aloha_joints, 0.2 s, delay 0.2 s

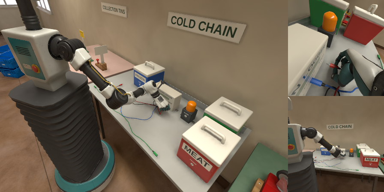R joints -7 44 79 4 -80 130, 304 -652 40, 26 -17 -95, -54 -84 0, 2, tips 18 34 107, 20 55 109, 6 46 63, -10 43 56, -22 42 51. Torso joints 447. Base. Camera -535 -751 771, 76 25 -60, 34 -94 4
[-0.122, 0.775, 1.382, 0.078, -1.404, 2.273, 0.02, 0.018, 0.034, 0.107, 0.020, 0.055, 0.109, 0.006, 0.046, 0.063, -0.010, 0.043, 0.056, -0.022, 0.042, 0.051, 0.447, 0.000, 0.000, 0.000]

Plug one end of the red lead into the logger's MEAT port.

[-0.048, 0.748, 1.311, 0.053, -1.403, 2.234, 0.00, 0.018, 0.040, 0.102, 0.021, 0.044, 0.102, 0.006, 0.045, 0.062, -0.010, 0.044, 0.056, -0.022, 0.041, 0.051, 0.447, 0.000, 0.000, 0.000]
